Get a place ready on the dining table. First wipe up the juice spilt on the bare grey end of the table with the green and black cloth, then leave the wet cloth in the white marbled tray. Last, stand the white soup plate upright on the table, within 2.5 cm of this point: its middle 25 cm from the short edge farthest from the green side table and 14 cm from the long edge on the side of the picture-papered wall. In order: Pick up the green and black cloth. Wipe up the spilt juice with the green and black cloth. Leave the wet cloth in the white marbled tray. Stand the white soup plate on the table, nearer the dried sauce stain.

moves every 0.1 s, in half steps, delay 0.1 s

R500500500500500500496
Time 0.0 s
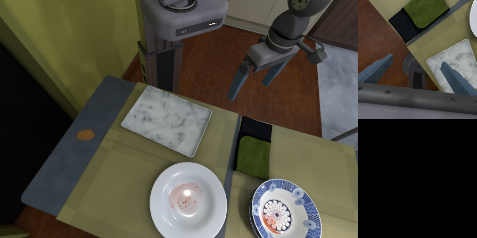C561 R564610342499600500410500455128e528491389

R504504495500496500500
R507512488500490500490
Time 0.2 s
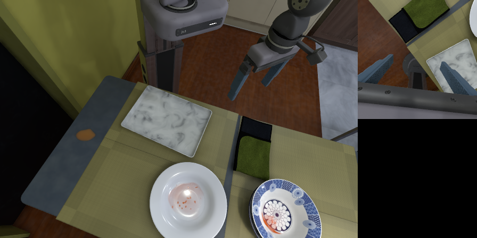C561 R564610342499600500411500455124e528491389

R513520477500482500500
R520528468500474500490
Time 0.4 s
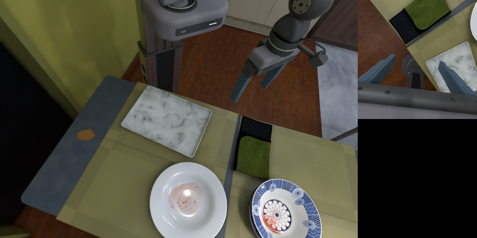C561 R565612340499600500413500451115e529491388

R525534461500470500500
R526536457498466499490
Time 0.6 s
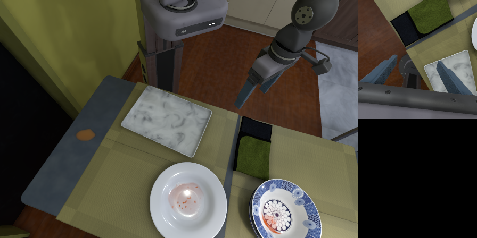C561 R567614338499600500417500444105e532494384

R528538455498464499500
R528538455498464499490
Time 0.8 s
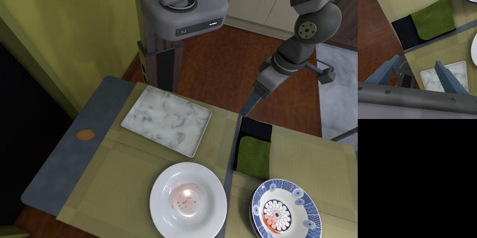C561 R570618333499600500424500435095e535497380

R528538455500466500500
R528538455498466499488
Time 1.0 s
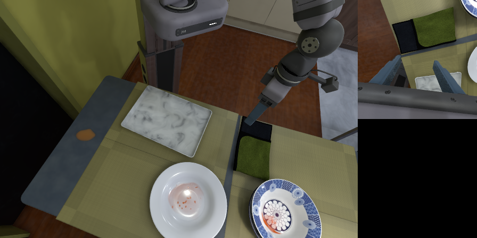C561 R573623327499600500436500423085e538502375

R529544454498466499500
R529552454498466499497
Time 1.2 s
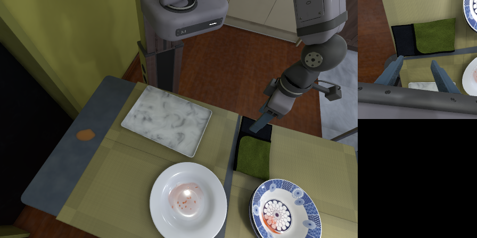C561 R576627322500600500447500415073e541507371

R526562457500470500500
R521568463498478499500
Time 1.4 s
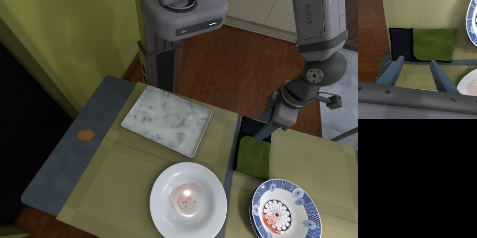C561 R579633318500600501458500409070e544513367

R517568472498486499500
R513566480498492499500
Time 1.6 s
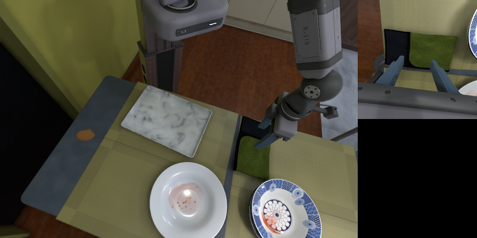C561 R581639315500600501463501407070e546520363

R510554485
R505538491
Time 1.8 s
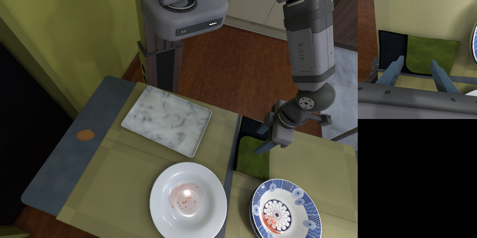C561 R583646313500600501467501406070e548526360

R504520495
hold
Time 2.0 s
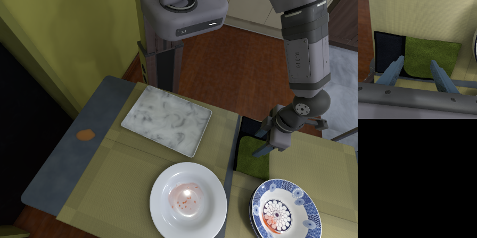C561 R583651311500600501467501406070e549530359

R500500500
hold
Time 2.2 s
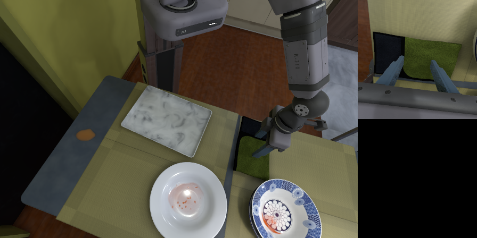C561 R583652311500600500467500406070e549531358

hold
R500502500
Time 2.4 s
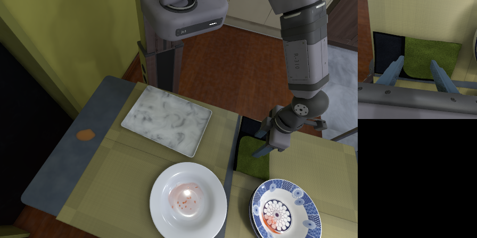C561 R583652311500600500467500406070e549531358

R500508500
R500512500
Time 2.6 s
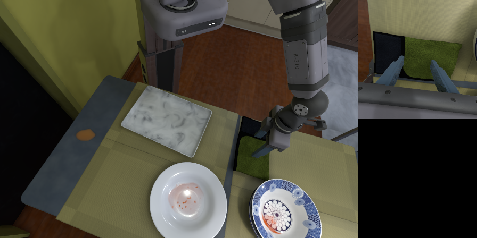C561 R583652311500600500467500406070e549531358

R500512500
R500512500
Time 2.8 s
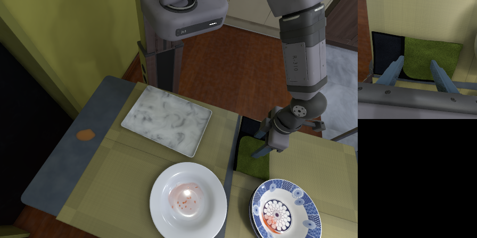C561 R583653311500600500467500406070e550532358

R500512500
R500512500
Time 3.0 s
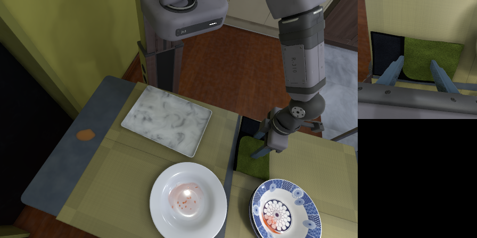C561 R583655311500600500467500406070e550532358

R500512500
R500512500
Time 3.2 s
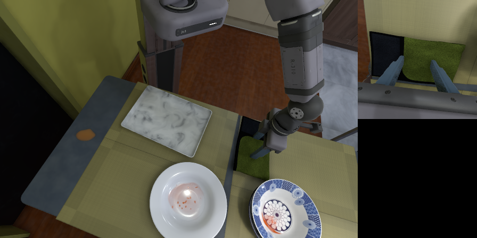C561 R583656311500600500467500406070e550533358

R500510500
R500512500
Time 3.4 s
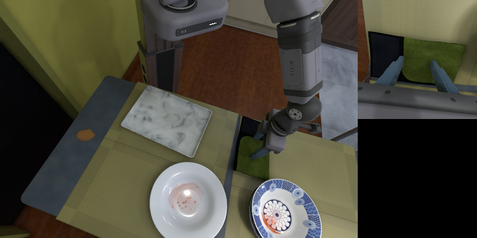C561 R583657311500600500467500406070e550534357

R500500500
hold
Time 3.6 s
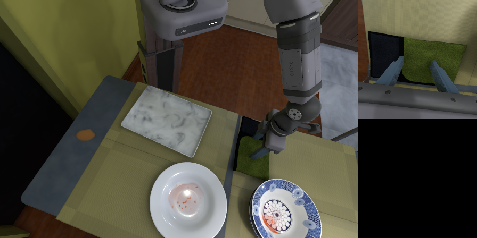C561 R583657311500600500467500406070e550535357

hold
hold
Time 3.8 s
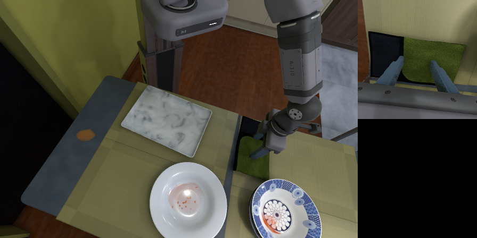C561 R583657311500600500467500406070e550534357

hold
hold
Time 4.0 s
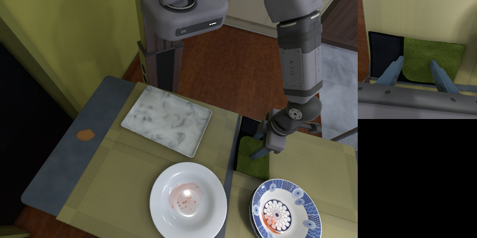C561 R583657311500600500467500406070e550534357

R500504500500500500490
R500504500500500500490
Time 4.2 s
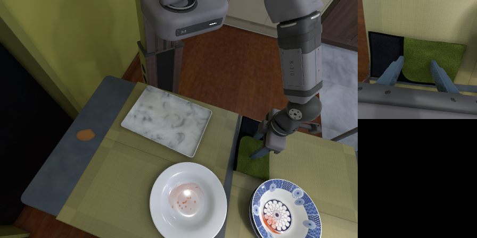C561 R583657311500600500467500406068e550534357

R500506500500500500490
R500506500500500500490
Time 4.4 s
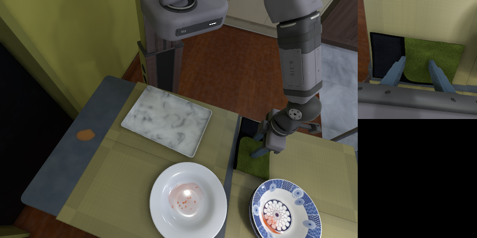C561 R583657311500600500467500406051e550534357

R500504500500500500493
hold
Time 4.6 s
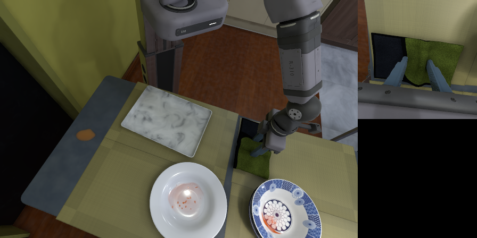C561 R583657311500600500467500406051e550534357

hold
R500504500500500500490
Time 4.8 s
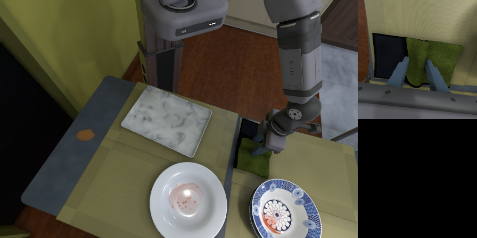C561 R583657311500600500467500406045e550534357

R500506500500500500490
R500506500500500500495
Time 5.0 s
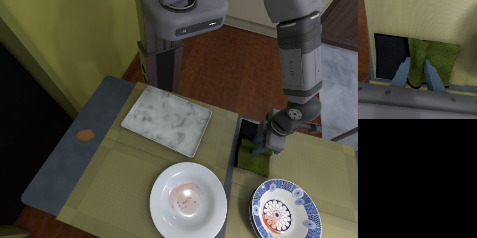C561 R583657311500600500467500406036e550534357

hold
hold
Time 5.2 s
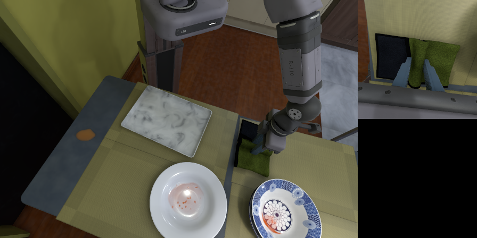C561 R583657311500600500467500406031e550534357

hold
R500506500502500501490
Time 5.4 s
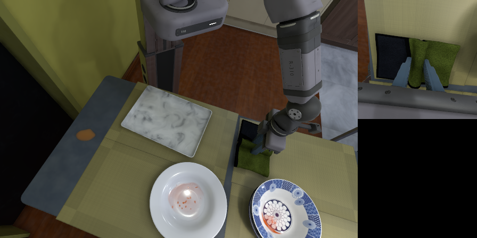C561 R583657311500600500467500406032e550534357

R500506500502500501490
R499506502500500500494
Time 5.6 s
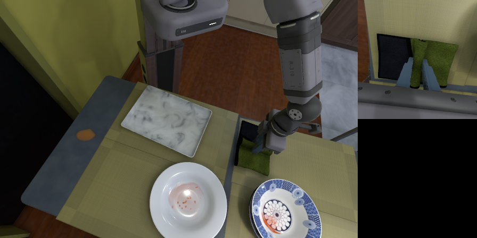C561 R583657311500600500467500406022e550535357

hold
R499506502500500500491
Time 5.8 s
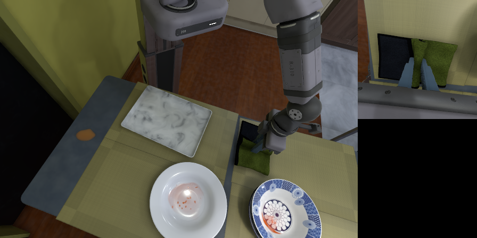C561 R583657311500600500467500406017e550535357

R499506502502500501491
R499506502502500501494
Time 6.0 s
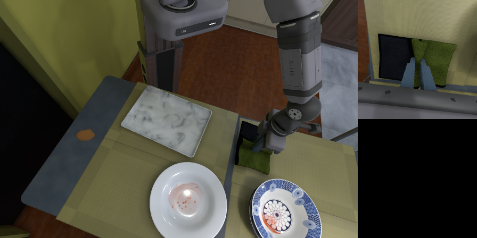C561 R583657311500600500467500406012e550534357

R499506502500500500494
R499506502500500500495
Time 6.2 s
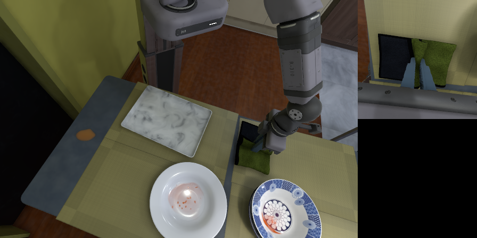C561 R583657311500600500467500406011e550535357

R499506502500500500495
R499506502502500501495
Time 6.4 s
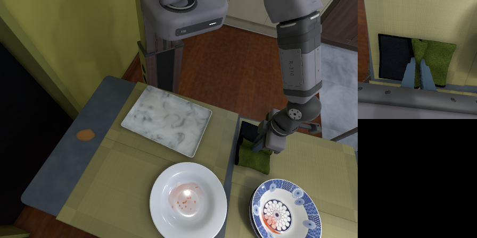C561 R583657311500600500467500406011e550534357

hold
hold
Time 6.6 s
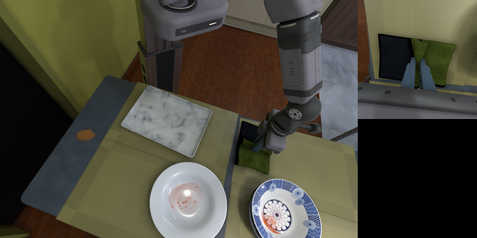C561 R583657311500600500467500406010e550534357

R496486502
R493464502
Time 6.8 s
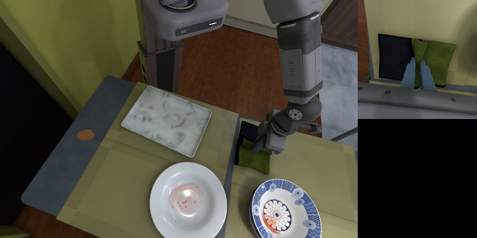C561 R583657311500600500467500406010e550535357

R492434501
R489414504
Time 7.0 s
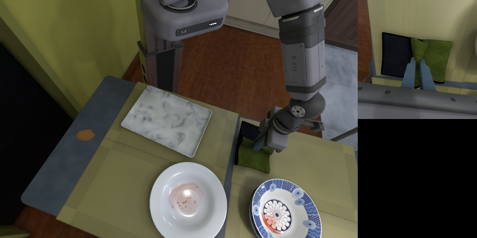C561 R583654311500600500467500406010e549532358

R479402507
R467404510
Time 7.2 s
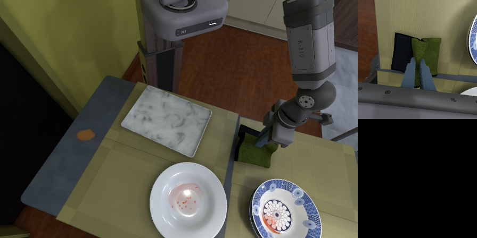C561 R581642312500600500467500406010e547525360

R443420514
R421442519
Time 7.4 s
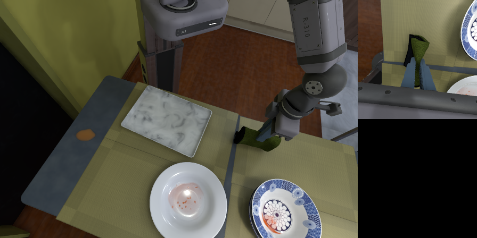C561 R578634312500600500467500406010e544517363

R405468524
R399488525
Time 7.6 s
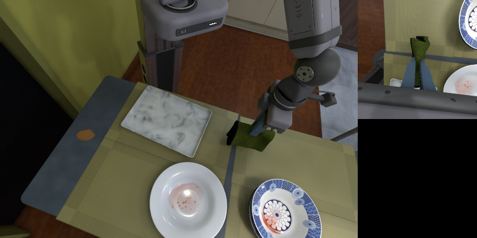C561 R568626315501600500467500406010e538509366

R396500525
R396502525499498502500
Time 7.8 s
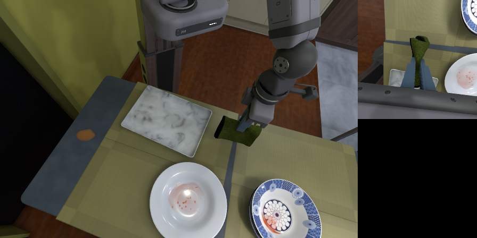C561 R557626318501600500467501406010e533504368

R395502527
R395502527
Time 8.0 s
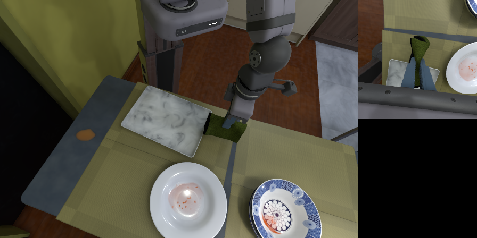C561 R549626320501600500467500406010e527501370

R395502527
R396502525
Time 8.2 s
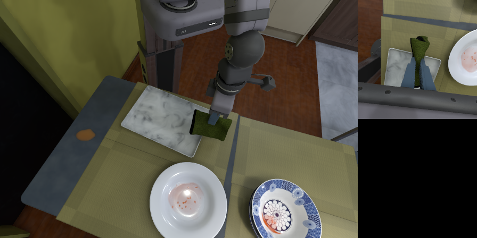C561 R534626324501600500467500405010e522498372

R396500525
R395500527
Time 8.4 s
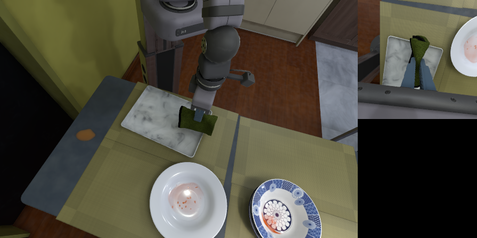C561 R523626327501600500467500405010e516496374

R395502527
R396502525500500503500
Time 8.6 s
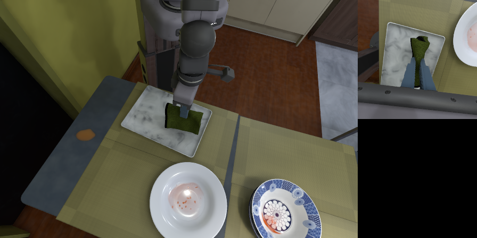C561 R512626329501600500467500405010e511494375

R396502525
R395500527
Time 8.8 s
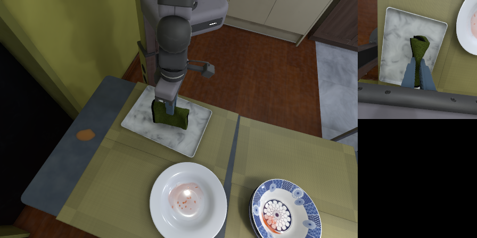C561 R501627332501600500467500405010e506493377

R393500525
R393502525
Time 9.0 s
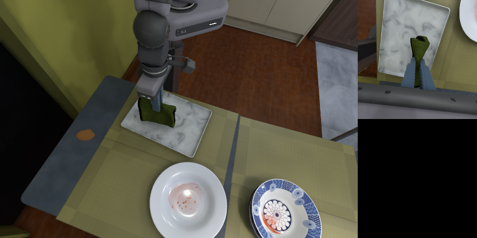C561 R490626335501600500467500405010e501493378

R396502525
R396502525
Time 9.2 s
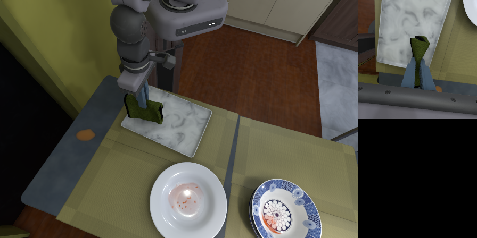C561 R479627338501600500467500405010e496493379

R393502525
R393506525
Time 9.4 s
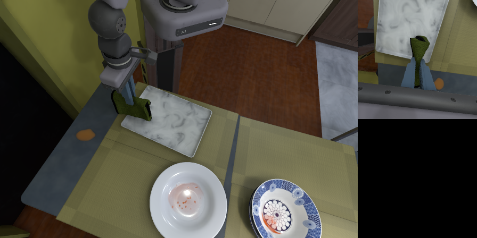C561 R471627340501600500467500405010e491494380

R396510525
R397514523500498503500
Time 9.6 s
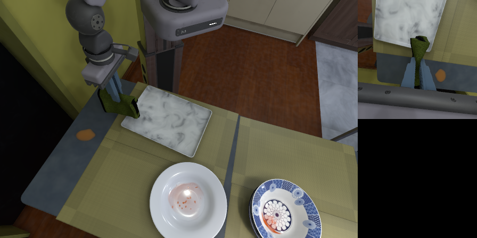C561 R457628344501600500467500405010e485495381

R404516521
R415516520
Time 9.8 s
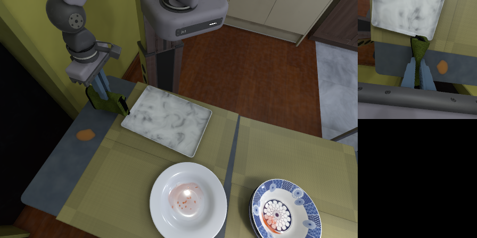C561 R446629346501600500468500405010e479497381

R439514516
R461510510
